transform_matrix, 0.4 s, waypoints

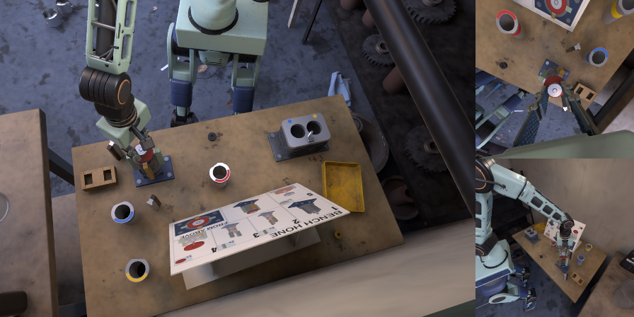R 464 -148 994, 1 0 -100, 89 -46 1, 31. Base. Camera 755 72 1765, -35 4 -94, -7 100 7
matrix: 0.460 0.888 0.013 0.464 0.888 -0.460 -0.004 -0.148 0.003 0.013 -1.000 0.994; gripper: 0.031
base: 0.000 0.000 0.000

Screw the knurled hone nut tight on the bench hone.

matrix: 0.973 0.233 0.010 0.464 0.233 -0.973 0.000 -0.148 0.010 0.003 -1.000 0.992; gripper: 0.026
